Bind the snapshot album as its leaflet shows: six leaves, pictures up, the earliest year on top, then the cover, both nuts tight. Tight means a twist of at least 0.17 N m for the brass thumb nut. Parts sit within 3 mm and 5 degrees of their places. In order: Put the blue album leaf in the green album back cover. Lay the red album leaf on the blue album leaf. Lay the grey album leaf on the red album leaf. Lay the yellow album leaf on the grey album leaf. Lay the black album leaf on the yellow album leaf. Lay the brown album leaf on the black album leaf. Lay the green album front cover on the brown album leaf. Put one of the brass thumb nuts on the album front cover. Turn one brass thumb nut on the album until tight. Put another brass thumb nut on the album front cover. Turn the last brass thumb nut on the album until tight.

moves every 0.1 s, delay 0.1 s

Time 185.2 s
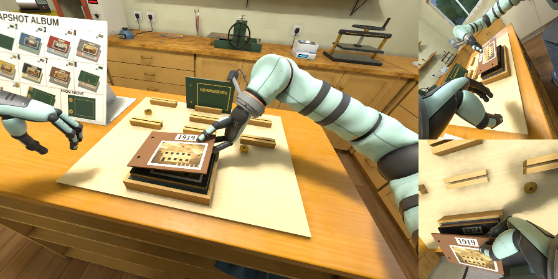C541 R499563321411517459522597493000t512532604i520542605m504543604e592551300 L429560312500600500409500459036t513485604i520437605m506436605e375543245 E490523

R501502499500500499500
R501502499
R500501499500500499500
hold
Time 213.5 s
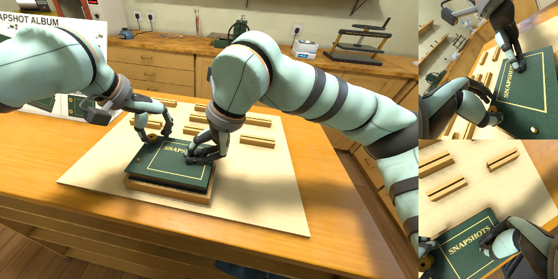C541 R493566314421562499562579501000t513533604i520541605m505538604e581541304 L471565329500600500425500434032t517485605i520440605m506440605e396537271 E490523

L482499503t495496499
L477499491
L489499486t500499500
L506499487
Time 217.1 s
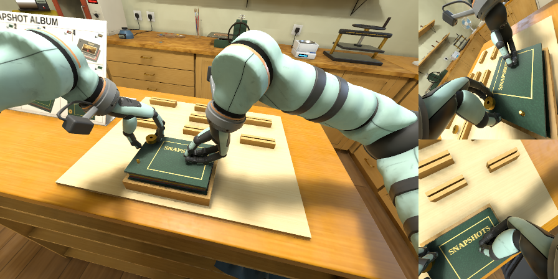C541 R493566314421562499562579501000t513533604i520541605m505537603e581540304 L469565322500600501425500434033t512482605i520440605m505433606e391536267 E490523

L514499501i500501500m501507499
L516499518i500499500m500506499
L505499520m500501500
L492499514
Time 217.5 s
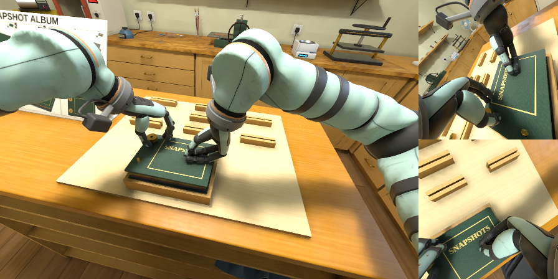C542 R493566314421562499562579501000t513533604i520541605m505537603e581540304 L474565325500600500425500434029t512482605i520440606m506440605e395536270 E490523

L488499513m500499500
L489499513
L492499503t495495499
L495499491t496495499
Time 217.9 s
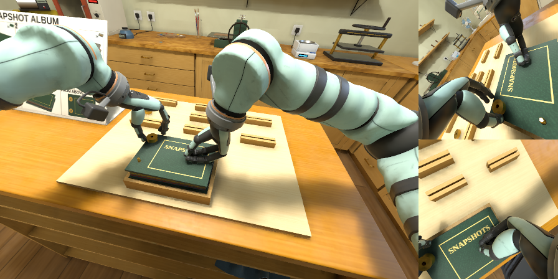C542 R493566314421562499562579501000t513533604i520541605m505537603e581540304 L469565330500600500425500434031t513483605i520440606m505439605e395537271 E490523

L497499490t499498500
Lt501500500
Rm500503501
hold
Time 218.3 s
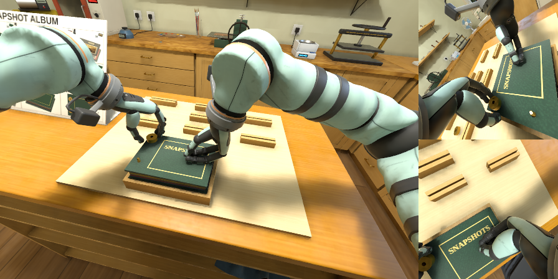C542 R493566314421562499562579501000t513533604i520541605m505537603e581540304 L468565328500600500425500434029t512481604i520440606m505439605e394537269 E490523

hold
L499498500
L497497501499500500500
L490498500
L485498497
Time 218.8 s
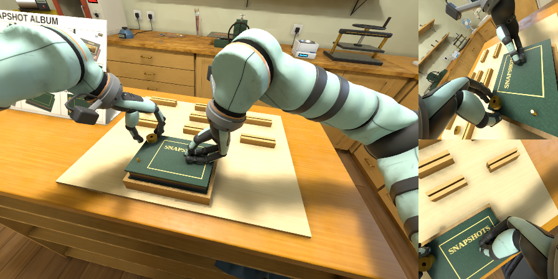C542 R493566314421562499562579501000t513533604i520541605m504537603e581540304 L467565328500600500425500434030t513482604i520440606m505439605e394537269 E490523

L494499494
L507499491i499503499
L514499487
L514499484i500506499
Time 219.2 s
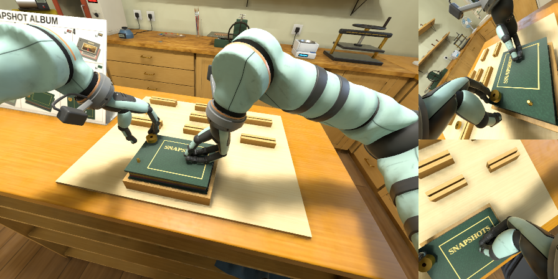C542 R493566313422562499562578501000t513533604i520541605m504537603e581540304 L466565326500600500425500434032t513482604i519434606m505439605e392537267 E490523

L511498482i500508499
L510499484i500506499
L514499501i500501500m500508498
L516499518i500498500m500507498
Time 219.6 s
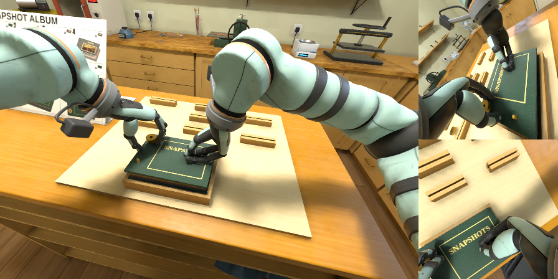C542 R493566314421562499562579501000t513533604i520541605m504537603e581540304 L470565320500600500425500434031t513482604i520442605m505435606e391536267 E490523

L505499519m500501500
L493499513
L488499513i500499501
L487499514t495498500
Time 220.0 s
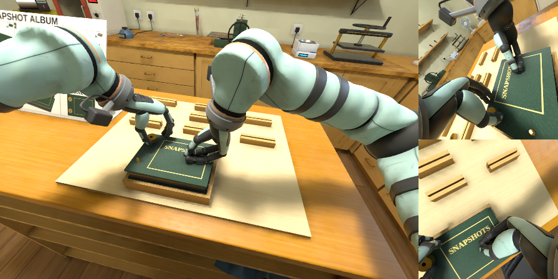C542 R493566314421562499562579501000t513533604i520541605m504537603e581540304 L472565327500600499425499434031t517483605i520440605m505440605e396537271 E490523

L481500504t494496499
L477499490t496496500
L490498485t500499500
L506499488
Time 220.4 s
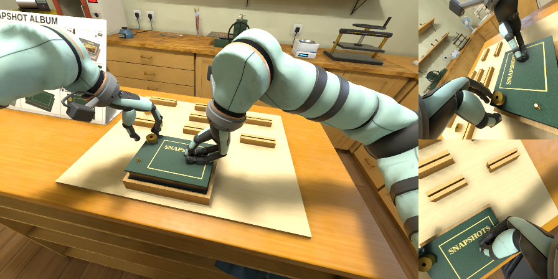C542 R493566314421562499562579501000t513533604i520541605m504537603e581540304 L464565329500600499425500434030t511482604i520439606m505440605e392538268 E490523

L514499487i501503499
L515499484i501506499
L511498482i501508499
L510498484
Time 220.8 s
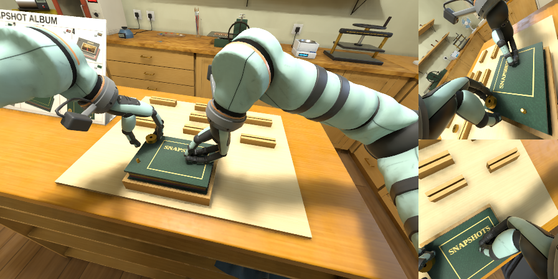C542 R493566313421562499562579501000t513533604i520541605m504537603e581540304 L468565323500600500425500434033t512482605i520439605m505434606e391536266 E490523

L514499501i501500500m501508498
L516499518i500498500m500507498
L505499519m500501500
L492500513
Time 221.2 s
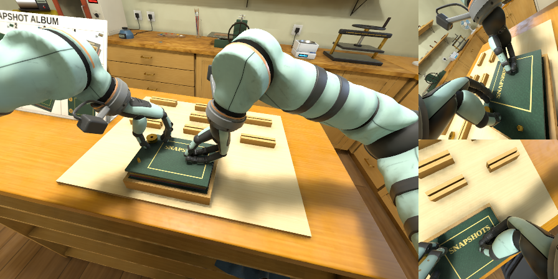C541 R493566314421562499562579501000t513533604i520541605m504537603e581540304 L473565325500600499425500434029t512482605i520440605m506441605e396536271 E490523

L488499513
L488499514m500499500
L482500504t495496499
L477499491t497496499
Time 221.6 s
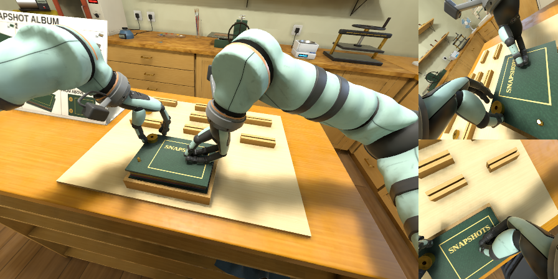C541 R493566314421562499562579501000t513533604i520541605m504537603e581540304 L468565331500600499425500434032t513484605i520439605m506440605e394538270 E490523

L489498486t499499500
L506499487t501500500
L514499487i500503500
L515499484i501506500
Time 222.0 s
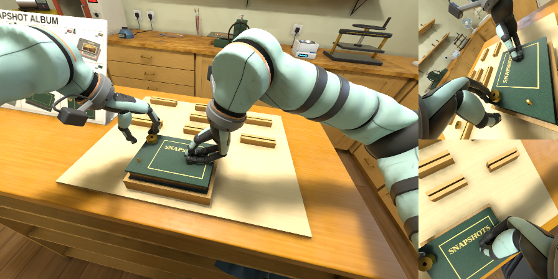C542 R493566313422562499562578501000t513533604i520541605m504537603e581540304 L466565326500600500425500434033t512482604i519434606m506439605e392537267 E490523

L511498482i501508499
L510498484
L513499501i500501500m500507499
L516499518i500498500m500507498
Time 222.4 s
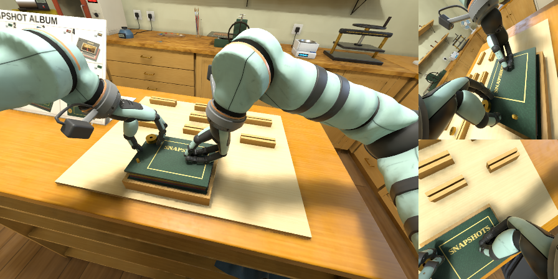C542 R493566314421562499562579501000t513533604i520541605m504537603e581540304 L470565320500600500425500434031t513482604i520441605m506435606e391536267 E490523

L506499520m500502499
L492500514m500499500
L487499512
L487499513t495498500
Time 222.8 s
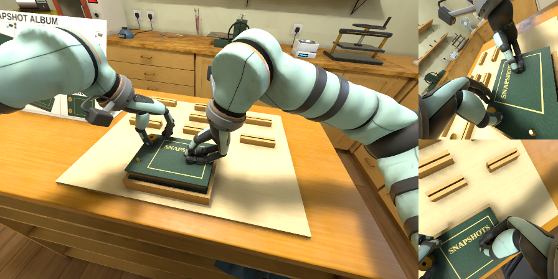C542 R493566314421562499562579501000t513533604i520541605m504537603e581540304 L472565328500600499425499434031t517483604i520440605m505440605e396537271 E490523

L482500504t494496500
L478499491
L489498486t500499500
L506498487
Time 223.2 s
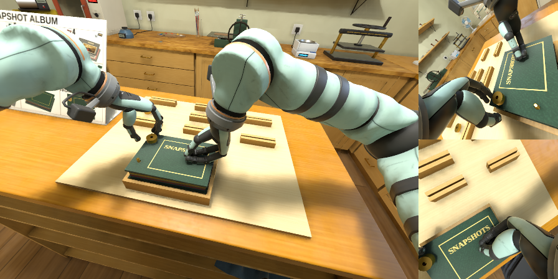C542 R493566314422562499562579501000t513533604i520541605m504537603e581540304 L464565328500600500425500434030t511481605i520438605m505439605e391538267 E490523

L514499487i500503500
L515499484t501501500i501506500
L511499482i500507500
L509499484m501504500
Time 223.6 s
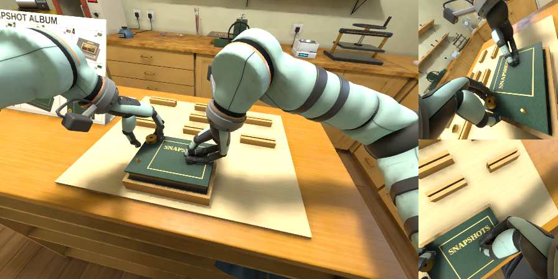C542 R493566313421562499562579501000t513533604i520541605m504537603e581540304 L468565324500600500425500434033t512482605i520437605m505435606e392537267 E490523

L513499501i500501500m500507499
L516499518i500499500m500507499
L506499520m500502499
L493499514
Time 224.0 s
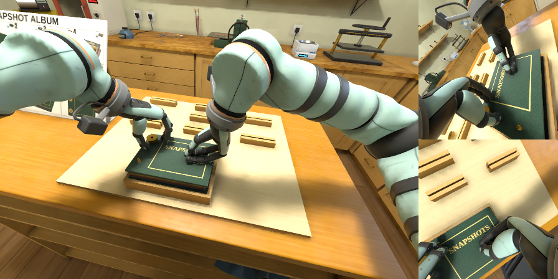C541 R493566314421562499562579501000t513533604i520541605m504537603e581540304 L473565324500600499425500434029t513482605i520440605m505440605e396537271 E490523

L488499513m500499500
L489499513t495498500
L492499503t495495499
L495499491t496495499m500499500
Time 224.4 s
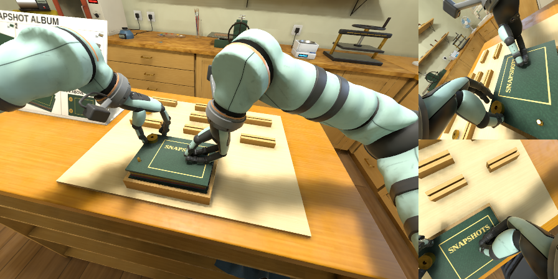C541 R493566314421562499562579501000t513533604i520541605m504537603e581540304 L470565331500600499425500434033t515486605i520440605m506440605e396538272 E490523

L497499489t500498500
Lt501500500
hold
L500499500
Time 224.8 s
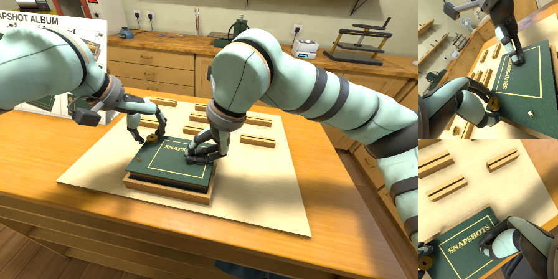C541 R493566314421562499562579501000t513533604i520541605m504537603e581540304 L468565328500600500425500434029t512481604i520440605m506439605e394538270 E490523

L500498499
L502499497
L504499495501497501500
L503499496501480501500
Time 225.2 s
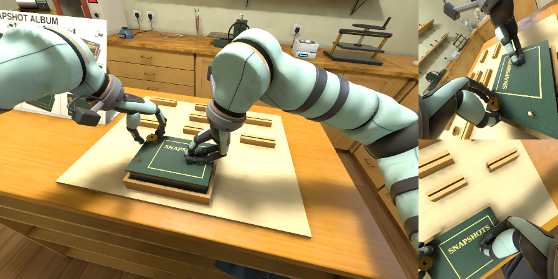C542 R493566314421562499562579501000t513533604i520541605m504537603e581540304 L469566327500600500425500434030t513482604i520440605m506439605e394538269 E490523

L501499498500462500500
L501498499500455500500
L501498499500453500500
L501499499500453500500
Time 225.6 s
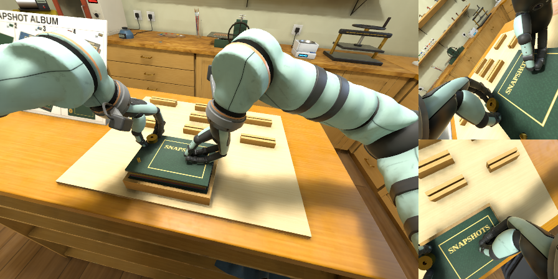C541 R493566314421562499562579501000t513533604i520541605m504537603e581540304 L469566327499600499472499404030t513482604i520440605m506439605e398526270 E490523

L501498499501456500500
L500498500501473500500
hold
L500499499500499501500
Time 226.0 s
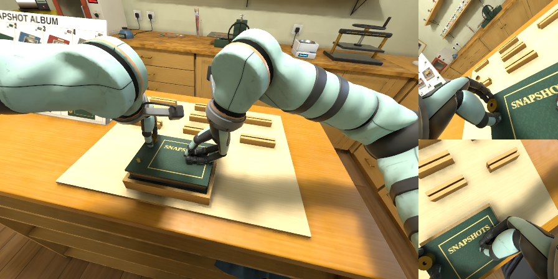C542 R493566314421562499562579501000t513533604i520541605m504537603e581540304 L469565327500600500522500402030t513482604i520440605m506439605e405519272 E490523

hold
hold
hold
hold
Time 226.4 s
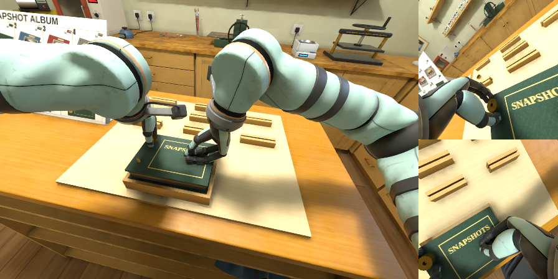C542 R493566314421562499562579501000t513533604i520541605m504537603e581540304 L469565327499600500522500403030t513482604i520440605m506439605e406518272 E490523

Lt500495500i500505500m500505500
L501499498500500499500
Li500505500
Lt500496500i500505500m500505500
Lt500496500i500501500
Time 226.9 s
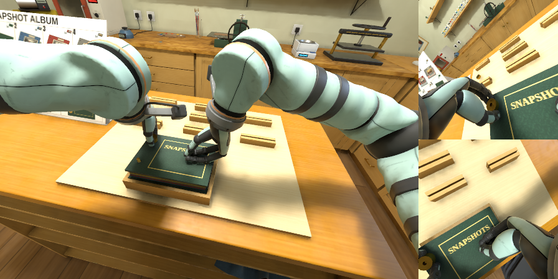C542 R493566314421562499562579501000t513533604i520541605m504537603e581540304 L469565326500600500522500403019t513476604i520445606m506445605e406518272 E490523

Lt500499500m500502500
L500499499t501488496i499508497m500505497
L500499499500501500500t502478491i498514495m499510495
L500499499500507500500t503476490i498515495m499511495
L500498499500513500500m499511496
L500498500500515500500
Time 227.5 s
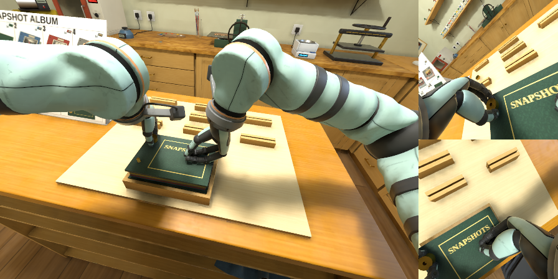C542 R493566314421562499562579501000t513533604i520541605m504537603e581540304 L469566326500600500515500401015t513474604i520446605m505447604e404520271 E490523

L501498500500516500500
L501498499500516500500
L501498499500516500500
L501498499500517500500
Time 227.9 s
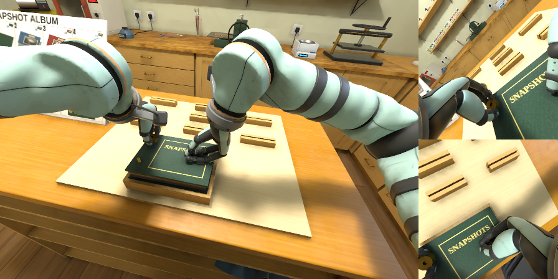C542 R493566314421562499562579501000t513533604i520541605m504537603e581540304 L469566326500600500494500400015t513474604i520446605m505447605e400524270 E490523

L501498499500517500500
L502498499500516499500
L502498498500516499500
L502498498500516500500t503474488i497516494m500511494
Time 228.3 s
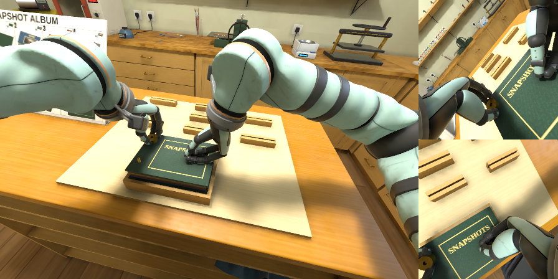C542 R493566314422562499562578501000t513533604i520541605m504537603e581540304 L469565326500600500469500405015t513474604i520446605m505447605e396529269 E490523

L502498498500515500500t504471486i497518493m500513493
L502498498499509500500t504468483i497520492m500515492
hold
L502498498500501500500m499514493
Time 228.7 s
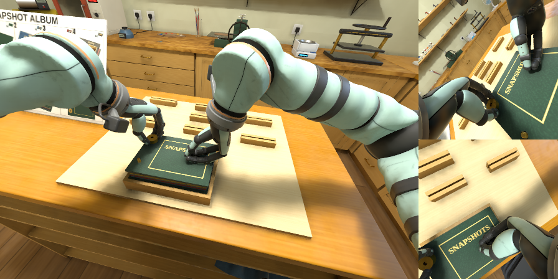C542 R493566313422562499562578501000t513533604i520541605m504537603e581540304 L469565326500600500450500413014t512474604i520446605m505448604e395532268 E490523

hold
hold
L502498498499507500500
L501498498499516500500
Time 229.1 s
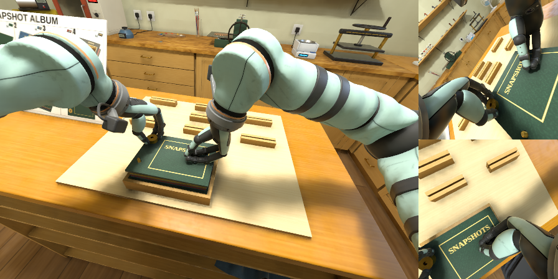C542 R493566314422562499562579501000t513533604i520541605m504537603e581540304 L469566326500600500448500415014t511473603i520446605m504448604e394533268 E490523

L501498498500519500500
L501498498500517500500
L501498498500511500500t506472487i497518493m501513494
Lt506469484i497520492m501515493
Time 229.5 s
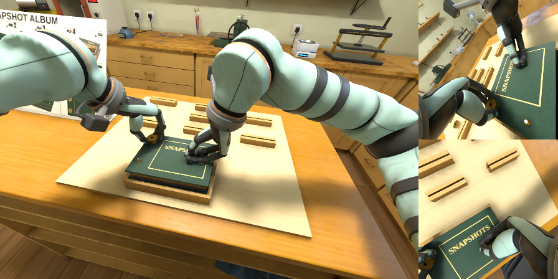C542 R493566313422562499562578501000t513533604i520541605m504537603e581540304 L469566326500600500428500430014t511473603i520446605m504448604e393537269 E490523

L502498498
hold
L502498497499501500500t507468483
L502498497499508500500
